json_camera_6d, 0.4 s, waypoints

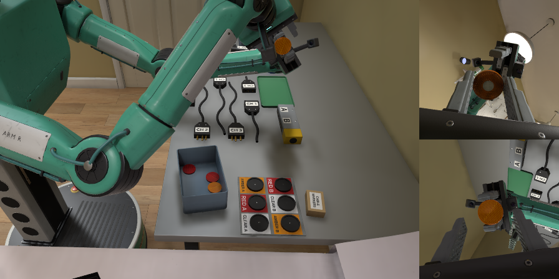R 153 -221 700, 47 11 87, -81 46 38, 61. L 180 -225 754, -18 10 -98, -50 -87 0, 39. Camera 711, 0 -74 -67
{"right": {"position": [0.153, -0.221, 0.700], "rotation": [0.355, 0.883, -0.307, -0.805, 0.456, 0.379], "gripper": 0.061}, "left": {"position": [0.180, -0.225, 0.754], "rotation": [0.850, -0.485, -0.204, -0.495, -0.869, 0.001], "gripper": 0.039}}

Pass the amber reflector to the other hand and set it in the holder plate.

{"right": {"position": [0.170, -0.216, 0.733], "rotation": [0.356, 0.883, -0.307, -0.805, 0.456, 0.379], "gripper": 0.048}, "left": {"position": [0.180, -0.225, 0.754], "rotation": [0.851, -0.485, -0.204, -0.495, -0.869, 0.000], "gripper": 0.035}}
